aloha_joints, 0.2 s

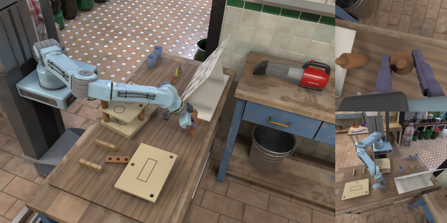R joints 35 80 75 65 -90 45 -6, 830 -35 118, 61 27 -75, 40 -92 0, 29. Torso joints 514. Base. Camera 1038 -972 1049, -25 69 -68, 93 37 4
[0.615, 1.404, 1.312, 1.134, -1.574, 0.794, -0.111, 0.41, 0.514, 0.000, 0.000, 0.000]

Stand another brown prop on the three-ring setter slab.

[0.723, 1.311, 1.308, 1.370, -1.628, 0.767, 0.064, 0.30, 0.513, 0.000, 0.000, 0.000]
